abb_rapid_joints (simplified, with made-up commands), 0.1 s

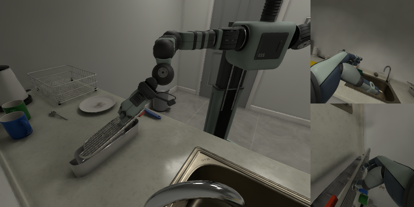R joints 90 85 90 73 62 43 -87, 389 -720 136, -36 -46 -81, 79 -62 1, 19, tips 13 18 104, 13 61 105, 5 38 53, -8 35 47. L joints 142 37 7 130 -56 12 -19, 458 51 338, 3 -97 -25, -93 6 -35, 81, tips 13 10 103, 18 -89 104, 3 -89 105, -11 -90 102. Torso joints 759. Camera 807 -674 436, -86 12 -50, 14 99 0
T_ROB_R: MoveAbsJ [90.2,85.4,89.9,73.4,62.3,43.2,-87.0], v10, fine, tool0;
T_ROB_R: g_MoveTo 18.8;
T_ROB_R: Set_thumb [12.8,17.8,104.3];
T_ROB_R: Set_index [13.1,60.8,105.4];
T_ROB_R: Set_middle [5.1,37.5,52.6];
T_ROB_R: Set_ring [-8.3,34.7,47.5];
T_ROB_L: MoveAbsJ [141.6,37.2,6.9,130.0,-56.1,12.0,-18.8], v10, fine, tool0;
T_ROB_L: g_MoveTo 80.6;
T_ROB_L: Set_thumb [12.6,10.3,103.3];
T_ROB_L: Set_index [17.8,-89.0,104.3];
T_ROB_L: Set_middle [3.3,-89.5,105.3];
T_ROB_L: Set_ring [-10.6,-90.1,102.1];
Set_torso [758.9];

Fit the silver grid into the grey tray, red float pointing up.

T_ROB_R: MoveAbsJ [90.2,84.3,89.3,68.2,64.2,44.5,-84.2], v300, fine, tool0;
T_ROB_R: g_MoveTo 3.8;
T_ROB_R: Set_thumb [13.5,29.6,101.6];
T_ROB_R: Set_index [14.3,48.8,102.9];
T_ROB_R: Set_middle [5.1,37.6,52.5];
T_ROB_R: Set_ring [-8.3,35.6,46.5];
